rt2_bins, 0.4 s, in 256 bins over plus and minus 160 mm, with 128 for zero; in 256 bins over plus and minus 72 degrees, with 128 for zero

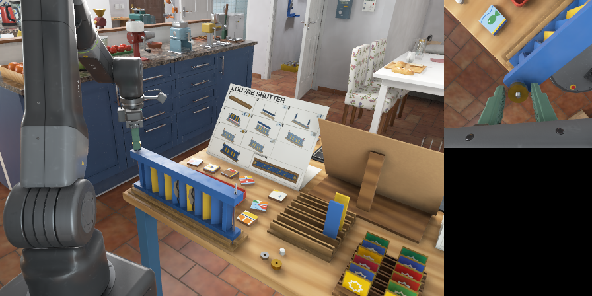R 488 157 978, 0 0 -100, -78 -63 0, 34. Base. Camera -245 -451 1429, 82 35 -45, 41 -91 3

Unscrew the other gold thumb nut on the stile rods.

0 128 128 128 127 127 37 175 128 128 128
